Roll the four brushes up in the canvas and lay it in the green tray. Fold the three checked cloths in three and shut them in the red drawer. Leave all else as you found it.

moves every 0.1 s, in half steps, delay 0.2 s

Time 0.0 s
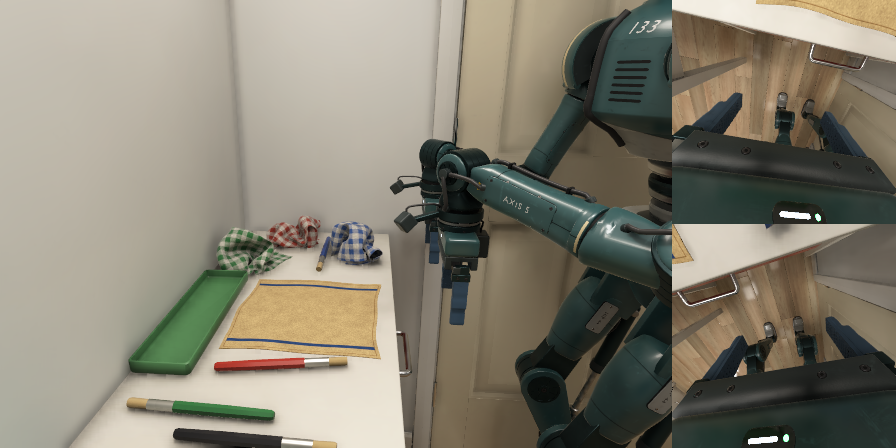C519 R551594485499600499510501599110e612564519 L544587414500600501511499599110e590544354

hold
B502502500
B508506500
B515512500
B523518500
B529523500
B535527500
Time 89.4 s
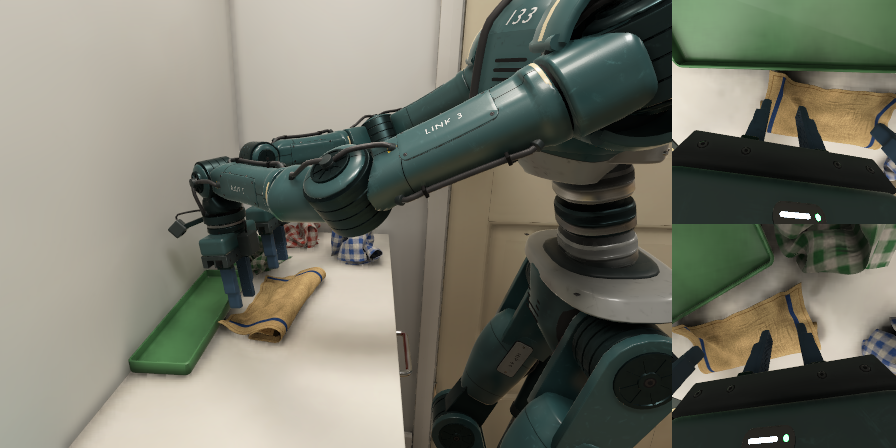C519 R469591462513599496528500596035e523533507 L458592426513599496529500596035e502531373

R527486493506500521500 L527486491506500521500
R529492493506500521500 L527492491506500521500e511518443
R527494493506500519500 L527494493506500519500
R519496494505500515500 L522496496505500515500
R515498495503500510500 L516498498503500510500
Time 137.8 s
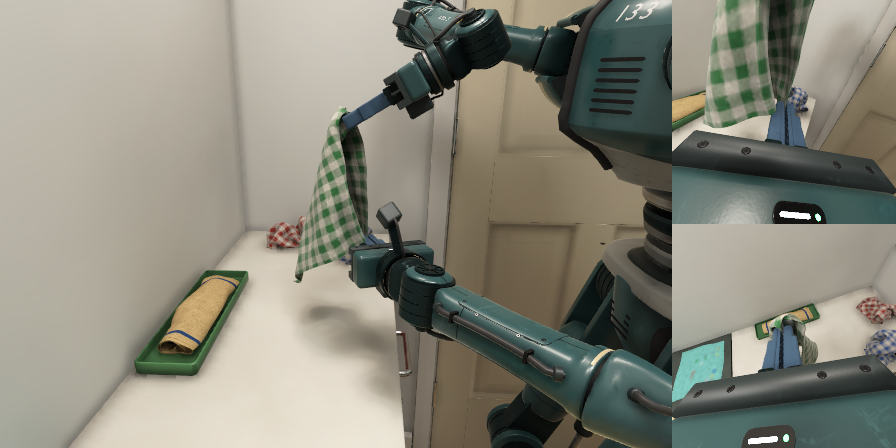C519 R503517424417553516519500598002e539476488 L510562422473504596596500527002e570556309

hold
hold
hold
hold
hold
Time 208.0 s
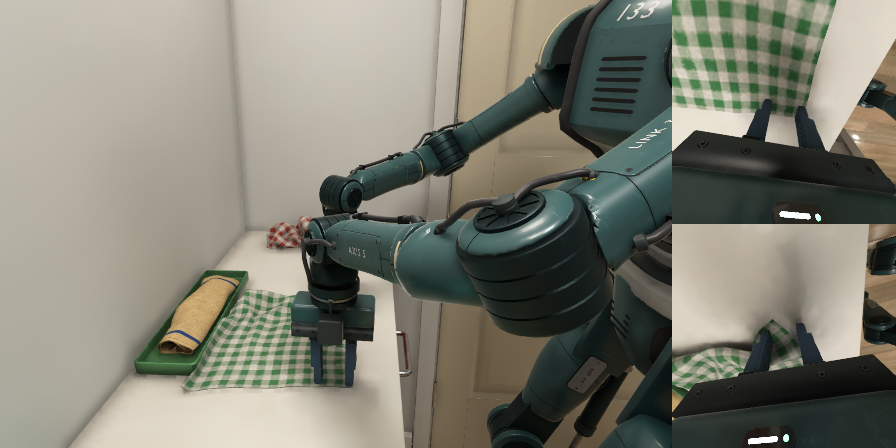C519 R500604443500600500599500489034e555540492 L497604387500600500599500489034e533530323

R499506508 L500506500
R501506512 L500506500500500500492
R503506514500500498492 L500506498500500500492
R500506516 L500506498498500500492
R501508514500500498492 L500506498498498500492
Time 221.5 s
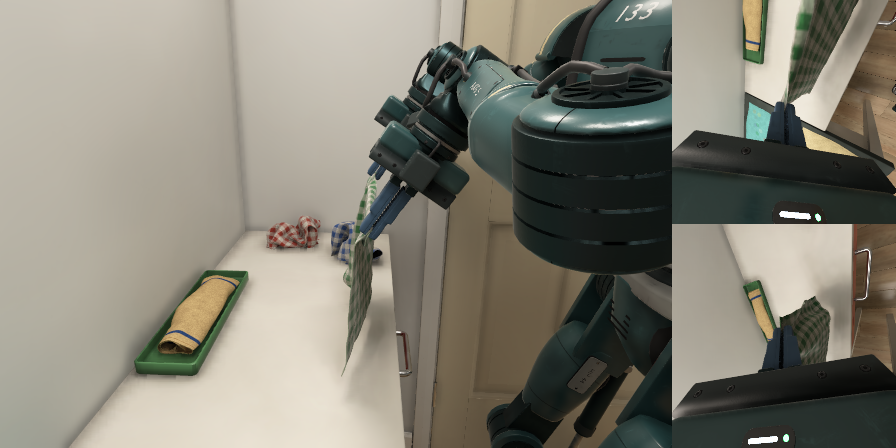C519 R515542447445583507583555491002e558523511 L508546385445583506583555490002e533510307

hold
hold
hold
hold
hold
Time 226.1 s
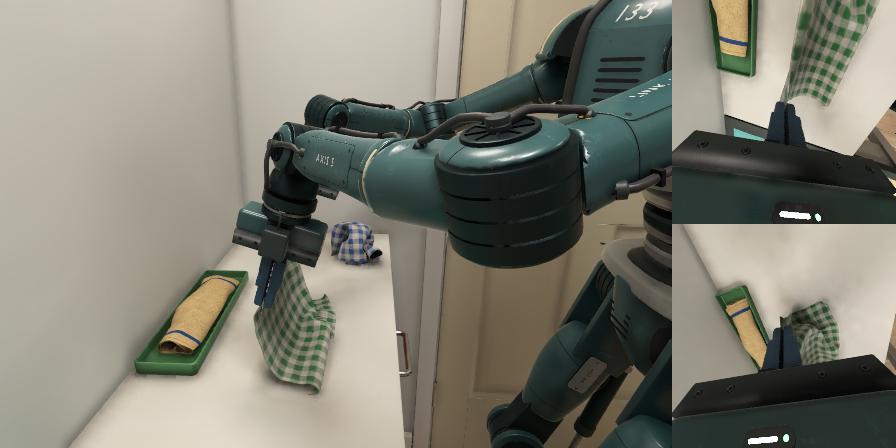C519 R480568451473596504596527490002e549526498 L473572389473596503596527489002e527517322

R520460498499500508500 L520458498501500508500
R522458498501500510500 L522454496501500510500e504478474
R524456496501500510500 L524452496501500510500
R524456496501500508500e504482518 L524454496501500508500
R526458497501500508500 L526456497501500508500
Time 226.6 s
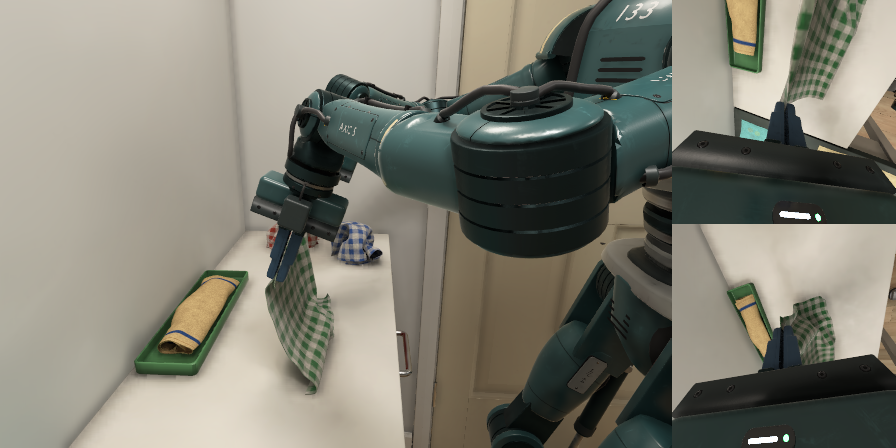C519 R485558450466594504593535490002e551524502 L479561388465594504593535489002e528513317

R528460497501500510500 L528458497501500510500
R532462497501500510500 L532462497501498510500
R534464497501500510500 L534464497501498510500
R534468497501500510500 L534468497501500510500
R531472495501500508500 L530472497499500508500
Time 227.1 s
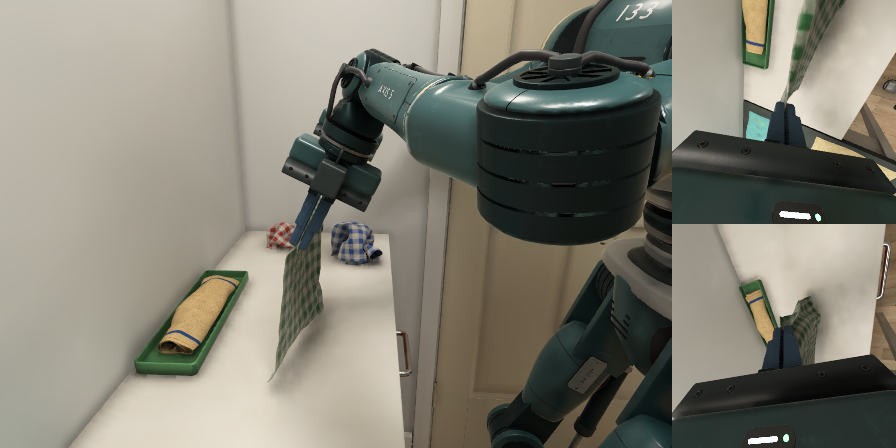C519 R494547449457590505590543490002e553521507 L487550387457590505589544490002e530509312

R522480496501500506500 L522480498499500506500
R514486497 L516486498
R508494499 L508494499500500502500
hold
R500500500
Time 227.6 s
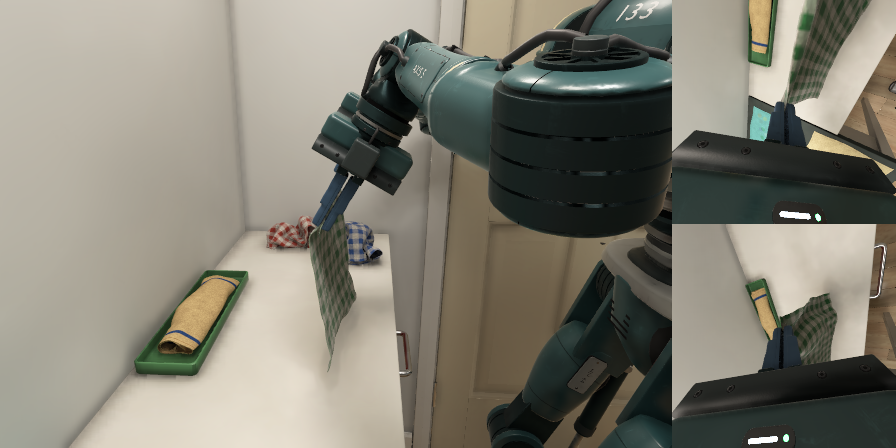C519 R500541448451587506587549491002e554520509 L494544386451587505587549490002e531507309

L500500500
R500500500500500502500
hold
B496500500
B485500500
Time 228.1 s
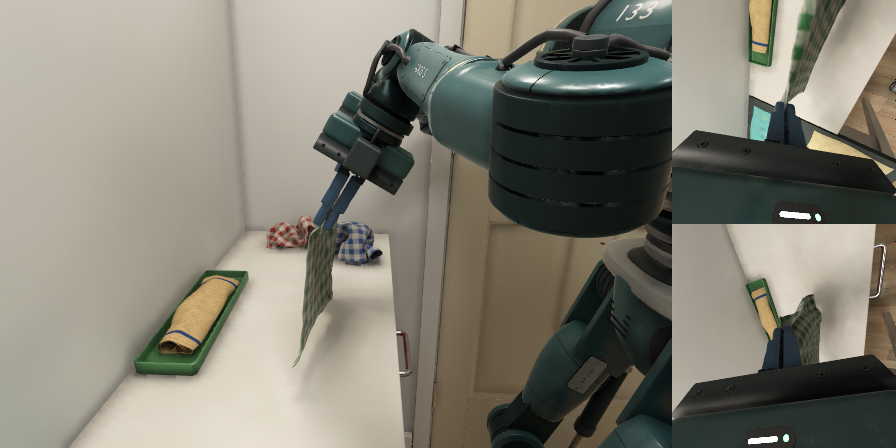C519 R500541448451587506587549491002e554520509 L494544386451587505586549490002e531507309

B472500500
L506496499502500502500 B466500500
B471500500
L498502500 B486500500
hold
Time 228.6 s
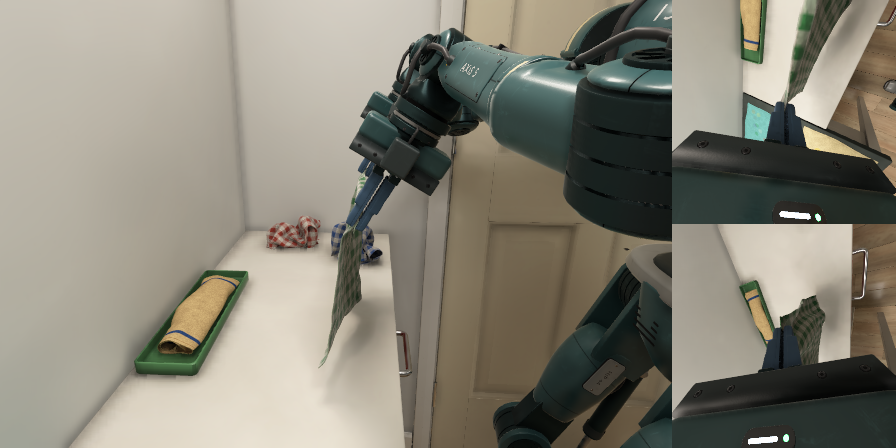C519 R513541447451587506586550491002e565520508 L506543385450587505586550490002e541507308

hold
hold
hold
hold
hold
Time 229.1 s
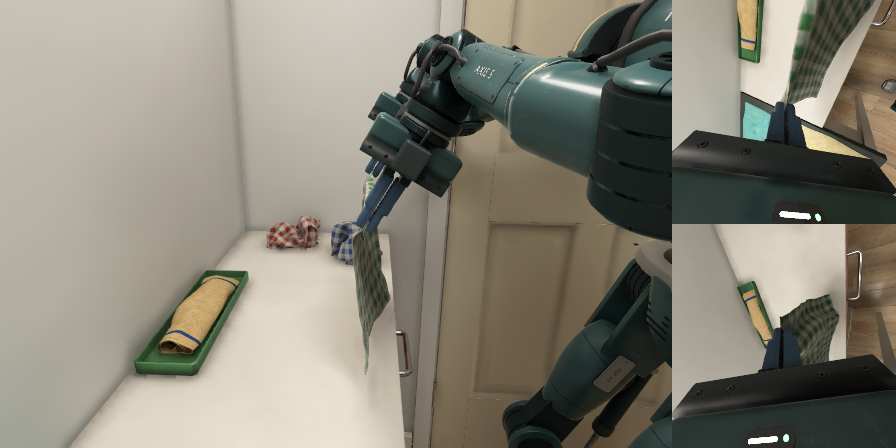C519 R514541447451587506587549491002e568520508 L507544385451587505586550490002e545507308

hold
hold
hold
hold
hold
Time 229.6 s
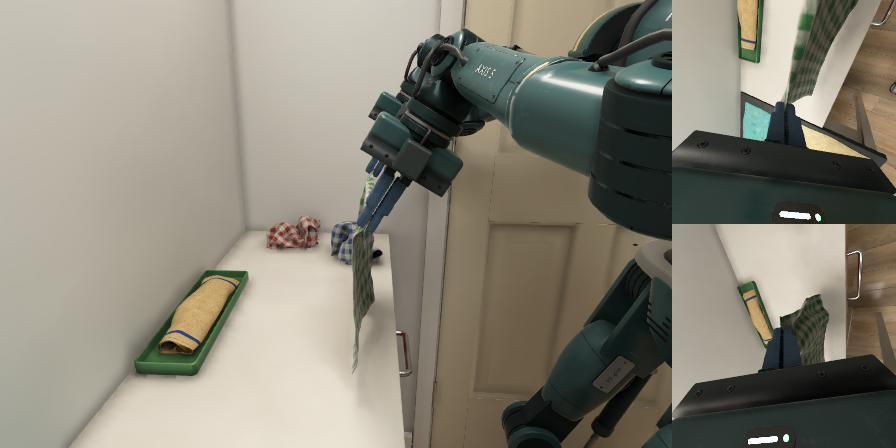C519 R514541447451587506587549491002e568520508 L507544385451587505586550490002e545507308

hold
hold
hold
hold
hold
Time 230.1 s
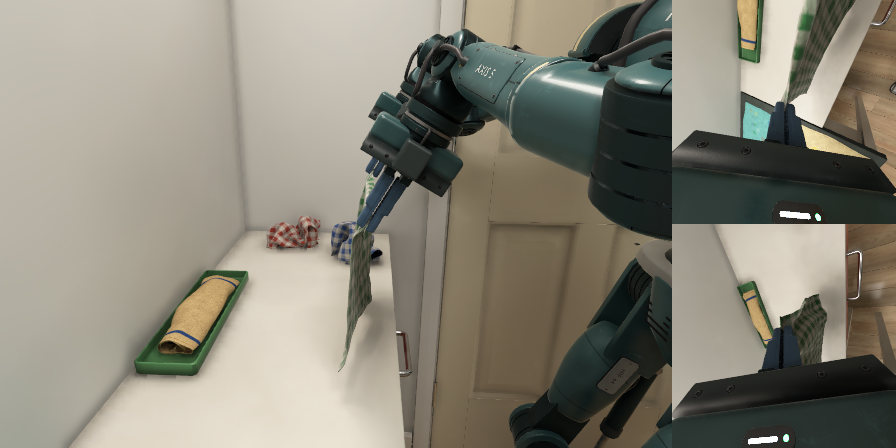C519 R514541447451587506587549491002e568520508 L507544385451587505586550490002e545507308

hold
hold
hold
hold
hold
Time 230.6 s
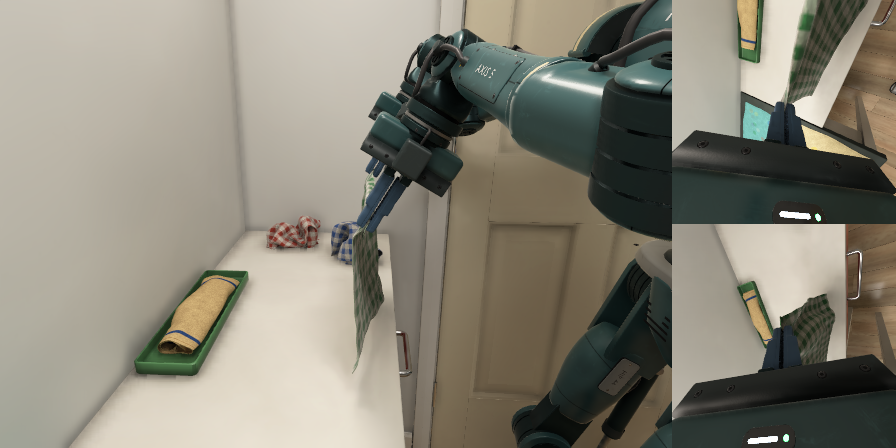C519 R514541447451587506587549491002e568520508 L507544385451587505586550490002e545507308

hold
hold
hold
R508502499 L508500499
R518502498 L518502498
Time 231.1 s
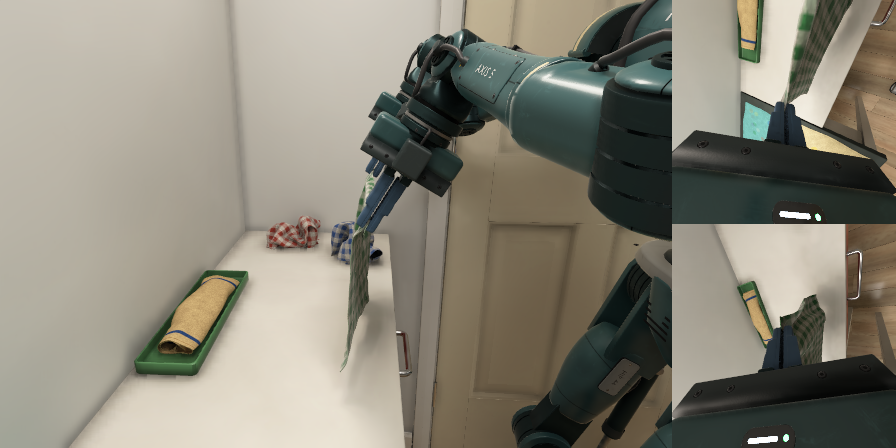C519 R514541447451587506587549491002e568520508 L507544385451587505586550490002e545507308

R532504497 L531504495
R540506498 L541506494
R547506496 L547506494
R549506497 L549506495
R549510497 L547508492
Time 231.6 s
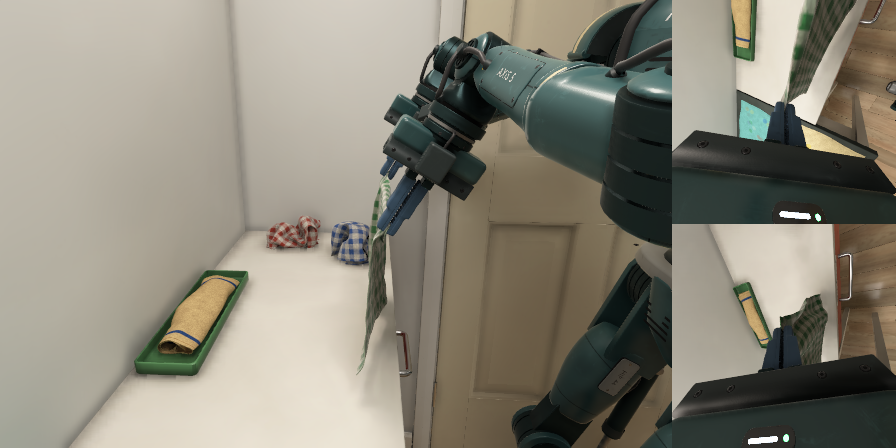C519 R522542446451587505586550491002e570522509 L515545384450587506586550490002e546508306

R547514496 L545512492
R541520496498500498500e513508507 L541520496500500496500
R534530497499500494500e513508507 L535530495499500494500
R526538498499500490500 L526538497497500490500
R518544498499500488500 L518544498499500488500
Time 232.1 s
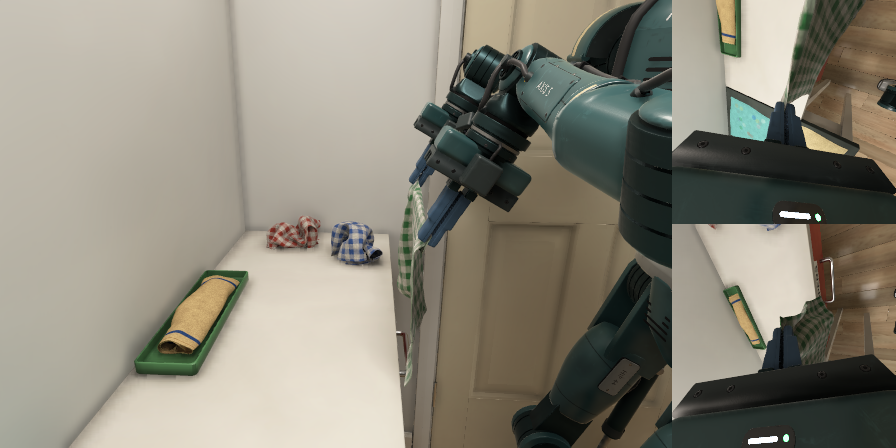C519 R534546445452587505587548491002e573525511 L527549382452588506587548490002e547510304

R508546499499500490500 L510546499499500490500
R500546500499500490500 L500544498499500492500
R488542503499500492500 L486540501499500492500
R476538504500500496500 L476536502499500494500
R467528505500500498500 L468526503
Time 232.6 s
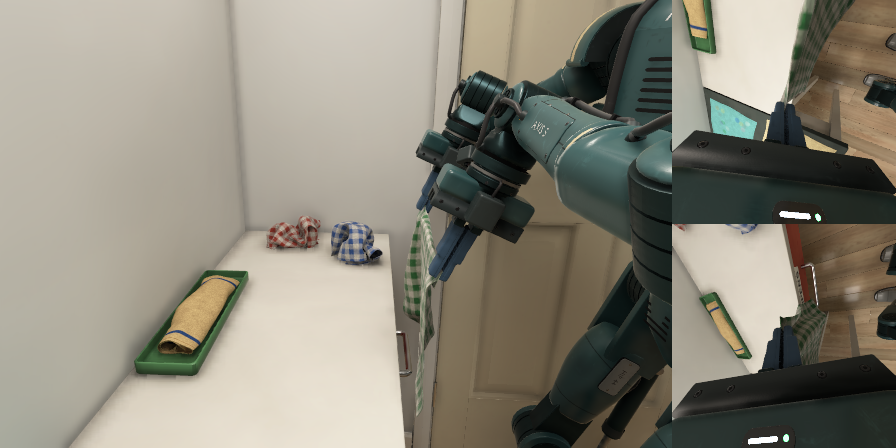C519 R537558445461592504591539490002e577529511 L530561382460592504591540490002e549515304

R459518506 L459516504
R453510506500500502500e490492497 L453510506
R451506505 L449506505502500502500
R449504507500500502500 L449504503502500504500
R449502507500500504500 L449504503
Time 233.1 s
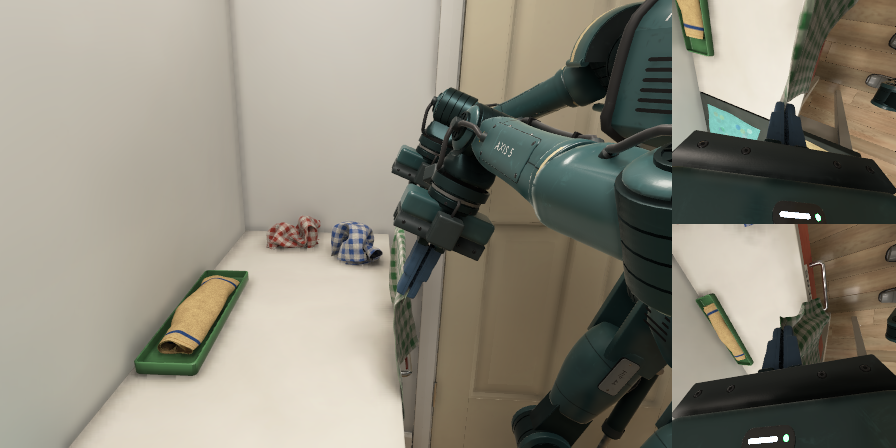C519 R526564446462592504592538490002e577530511 L519566383462592504592538489002e549517305

R449502507 L449504505e489492513
R449504507502500502500 L449504505500500502500e489492515
R451508507 L449506505e491496515
R451510505 L449508503
R451510505 L451510503
